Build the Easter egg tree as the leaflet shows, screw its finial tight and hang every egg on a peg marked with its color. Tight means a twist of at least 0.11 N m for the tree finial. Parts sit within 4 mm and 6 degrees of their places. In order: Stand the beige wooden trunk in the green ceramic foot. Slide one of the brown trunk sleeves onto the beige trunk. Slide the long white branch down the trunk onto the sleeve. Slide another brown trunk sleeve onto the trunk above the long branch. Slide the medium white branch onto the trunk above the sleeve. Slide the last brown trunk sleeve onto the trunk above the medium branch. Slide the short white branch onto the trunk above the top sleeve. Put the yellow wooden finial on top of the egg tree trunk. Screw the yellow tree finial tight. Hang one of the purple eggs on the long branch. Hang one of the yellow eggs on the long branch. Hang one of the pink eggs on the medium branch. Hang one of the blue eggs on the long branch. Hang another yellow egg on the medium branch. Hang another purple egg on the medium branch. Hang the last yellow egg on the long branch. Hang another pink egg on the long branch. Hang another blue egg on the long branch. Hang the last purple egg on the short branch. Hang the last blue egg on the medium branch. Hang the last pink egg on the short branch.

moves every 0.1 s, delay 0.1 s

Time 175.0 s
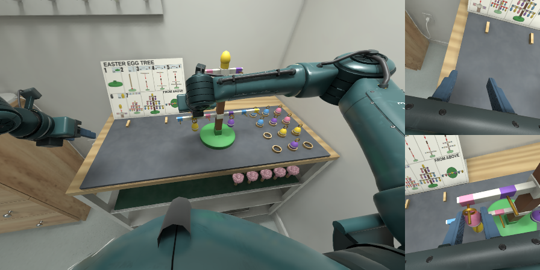C544 R490576365486567573598499519035e572530323 L397584333491582556599500516056e365547238

hold
hold
hold
hold
R502498486e502495499
R506497474e505494498
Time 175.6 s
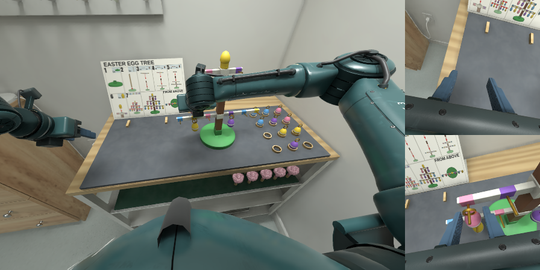C544 R490576365486567573598499519039e572530323 L397584333491582556599500516056e365547238

R512498472e510494496
R518501478
R526504489499499500500
R534505499
R543509505499499500500
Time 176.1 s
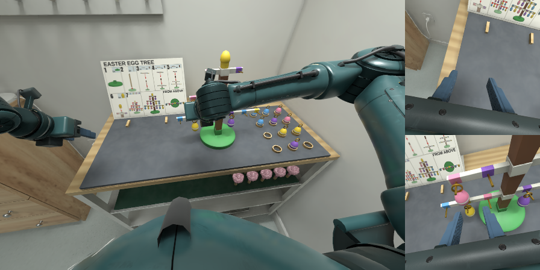C544 R498575353485567573598500520039e580529321 L397583333491582556599500516056e365546238

R550512508498498499500e551508474
R552515507498497499500e553508467
R552516505498498500512e550512463
R552517501498498500500e547513458
R551519498499498500500e542512455
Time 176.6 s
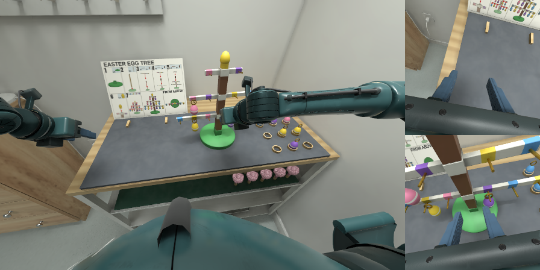C544 R524582357483569570597500524039e607534306 L397584333491582556599500515056e365547238

R549520501499498499500
R547521508498498499500
R544521518498498500500
R543521525498498500500
R540520530499498500500
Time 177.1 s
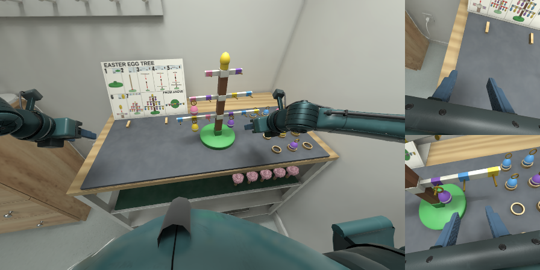C544 R551594361480571568596500528051e624541285 L397584333491582556599500516056e365547238

R538519533499498500500
R536518536499498499500
R533517536499498499500
R526513530e493498513 Le500500501
R519509522
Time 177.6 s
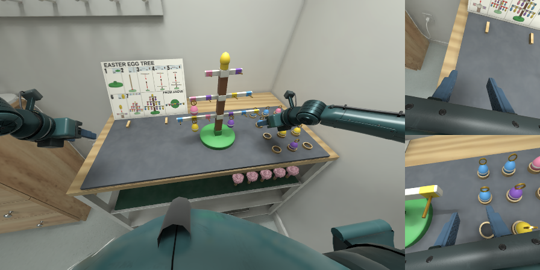C544 R571605379478573565595500532051e624543284 L397584333491582556599500516056e365547238

R510504512500500500500
hold
R500500500
hold
R499501501
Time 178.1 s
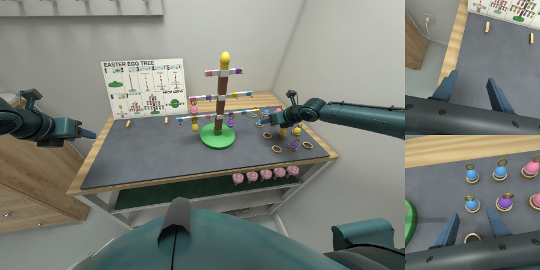C544 R576607385478573565595500532051e622542287 L397584334491582556599500516056e365546238

R497507507500499500500
R495512513
R494515516
R494515517
R494514515
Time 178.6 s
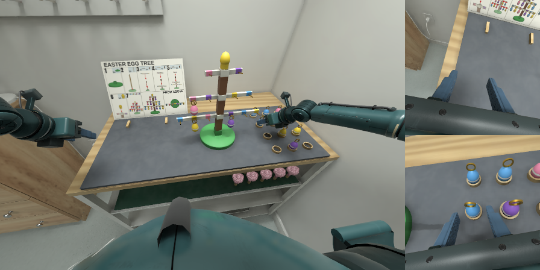C544 R574612391477573564594500533051e619543293 L397584333491582556599500516056e365546238

R496511512
R498506507
hold
hold
R500500500500500500460
R500500500500500500460
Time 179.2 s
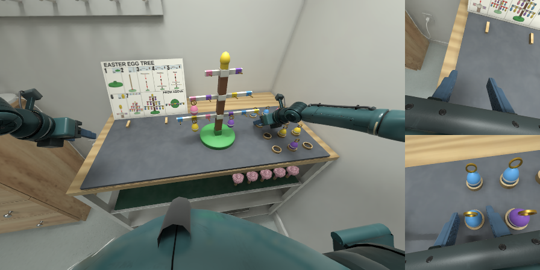C544 R573616395477573564594500533051e615545298 L397584333491582556599500516056e365546238

R500500500500500500460
R500500500500500500460
R500500500500500500467
hold
R500498499
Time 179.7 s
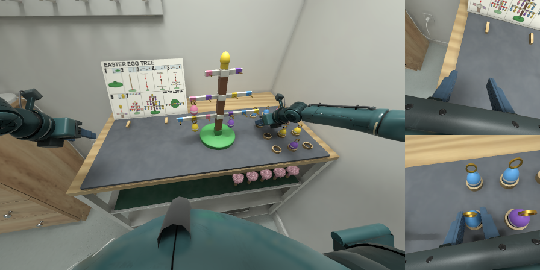C544 R573616395477573564594500533029e615545298 L397584333491582556599500516056e365546238

R500487498
R501476497
R501474490500499500500e509488488 Le500500501
R503479481
R504486469
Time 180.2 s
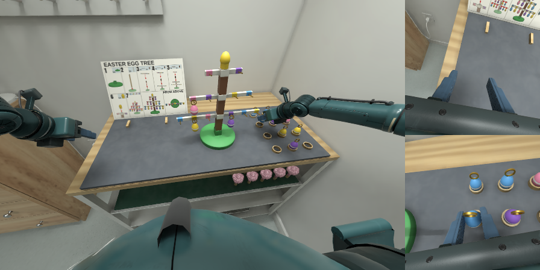C544 R573607392477573564594500534029e617541295 L397584334491582556599500515056e365546238

R505491459
R502492452500499500500
R497491450
R489491457
R481491468
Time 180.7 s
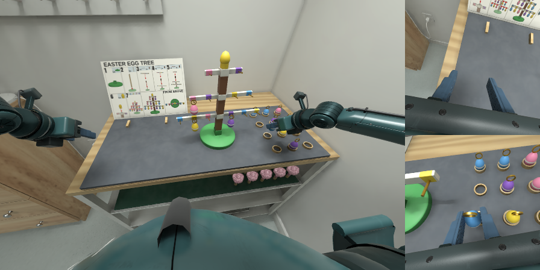C544 R574601368477573564594500534029e628542275 L397584334491582556599500515056e365546238

R471492481499499500500
R464492493
R456492503500499500500e486493534
R452492509500499500500e482490542
R459494510
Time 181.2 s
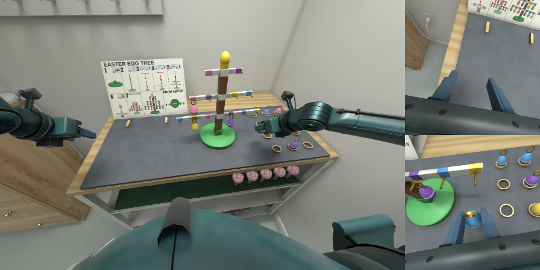C544 R555596362476573564593500536029e627541279 L397584333491582556599500516056e365546238

R471496509
R485498505
R495499501
hold
R500500500
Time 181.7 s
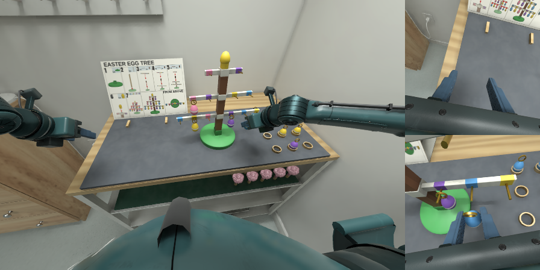C544 R544594365476573564593500536029e620539291 L397584333491582556599500516056e365546238

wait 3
R501500501
hold
R500500500
hold
hold
R499502509
R497504517
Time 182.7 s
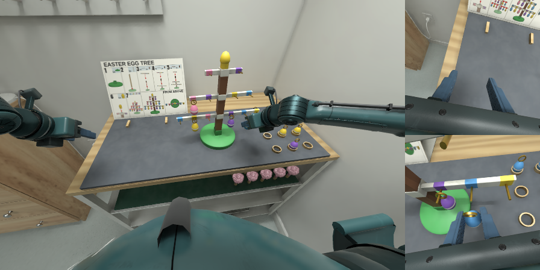C544 R544595365476573564593500536029e620539291 L397584333491582556599500516056e365546238

R496505519
R497504516
R498504512
R498505509
R499504505
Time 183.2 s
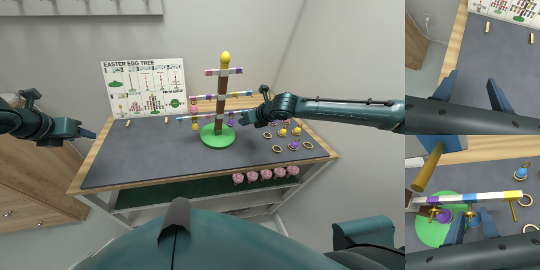C544 R543597374476573563593500536029e616539297 L397584333491582556599500516056e365546238

R500501501500500500510
R500500500500500500509
hold
R500500500
hold
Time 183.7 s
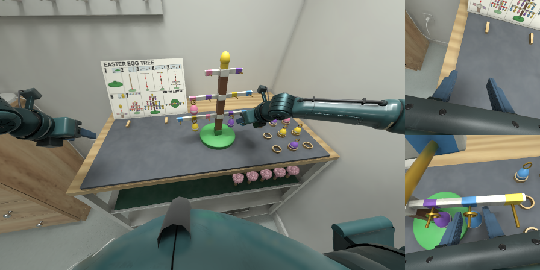C544 R542598375476573564593500536038e615539298 L397584333491582556599500516056e365546238

hold
hold
R502499487
R506497475e513498483
R511497472 Le500504499
R516499476
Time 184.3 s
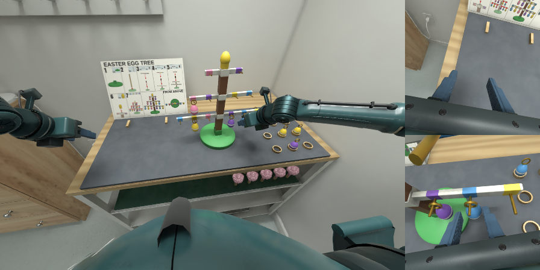C544 R544598369476573564593500536038e618539294 L397584333491582556599500515056e365546238

R524503485501500500500
R532504494
R540506501501500501500
R547507505501501501500
R551507506502501501500
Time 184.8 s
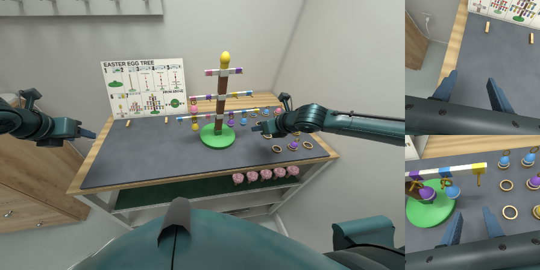C544 R558598363475572565593500536038e627542279 L397584333491582556599500516056e365547238

R551507506502501501512
R552507505
R552507505502500500500
R552507506502500500500
R551508506502501500500
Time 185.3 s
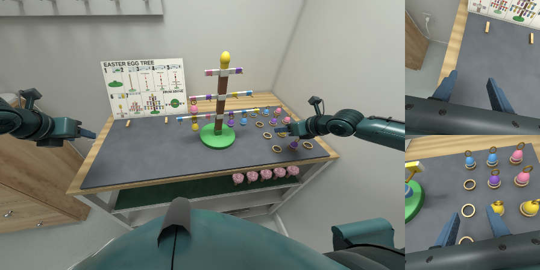C544 R587602366475570567594500534050e631543264 L397584333491582556599500516056e365547238

R549507506502501501500
R548506505502501501500
R540505505
R528504503501500500500
R514502502
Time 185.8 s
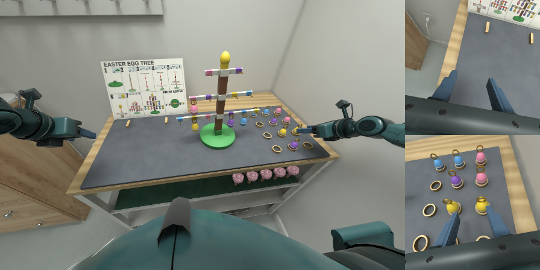C544 R613606369475567570595500533050e632544261 L397584333491582556599500516056e365547238

R505501500
hold
hold
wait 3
R499500500
hold
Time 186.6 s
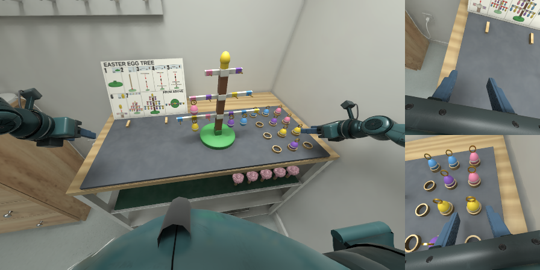C544 R617607370475567570594500533050e632544261 L397584333491582556599500516056e365547238

hold
hold
R498507507
R496513513500501499500
R495516517
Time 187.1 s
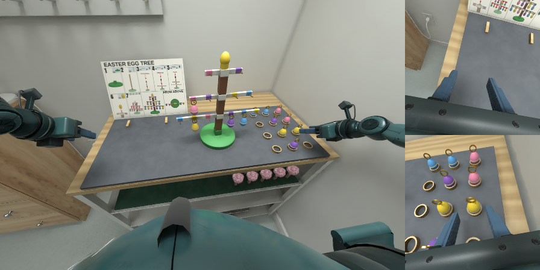C544 R616609372476567570594500533050e632544263 L397584334491582556599500516056e365547238

R495515517
R496513515
R497511512
R498506506
R500502502
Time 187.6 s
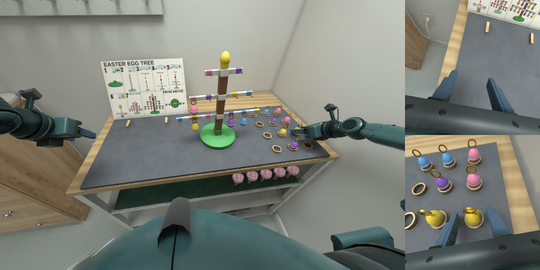C544 R613616379476567570595499532050e629545273 L397584333491582556599500516056e365547238

R500500500
R500500500500500500460
R500500500500500500460
R500500500500500500460
R500500500500500500460
hold
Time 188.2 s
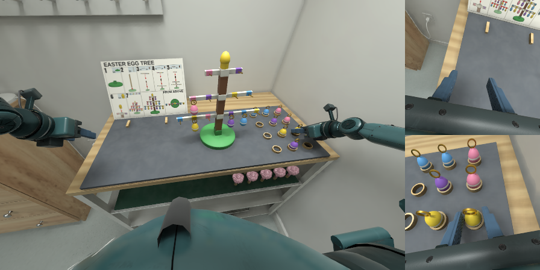C544 R613616379477567570595499532031e628545274 L397584333491582556599500516056e365547238

hold
R500497500
R499485499
R497472498
R490464495
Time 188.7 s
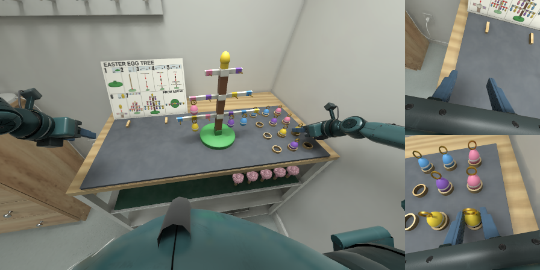C544 R613613379477567570595499532029e629545273 L397584333491582556599500516056e365547238

R480461492
R472461488
R466462485
R462464483500499500500
R459467483
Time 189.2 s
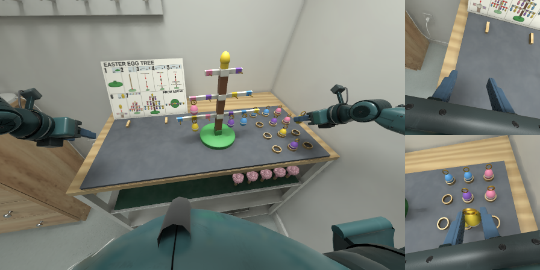C544 R601593374477567571595499532029e631543264 L397584333491582556599500516056e365547238

R457475484
R454484485500499501500
R453496486
R454505488499499500500
R451504492
